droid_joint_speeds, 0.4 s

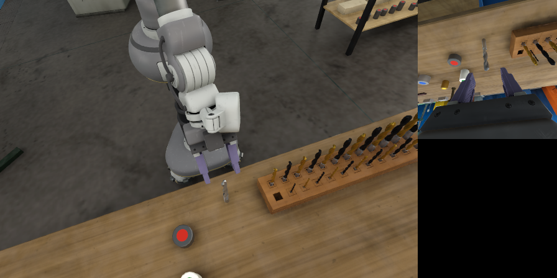R joints 1 45 1 103 -18 3 18, 637 1 159, 50 0 -87, 0 100 0, 58. Torso joints 257. Camera 852 -36 603, -57 7 -82, 30 95 -12

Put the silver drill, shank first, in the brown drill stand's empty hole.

[-0.02, 0.28, -0.02, -0.23, 0.01, -0.05, -0.01, 0.68, 0.000]
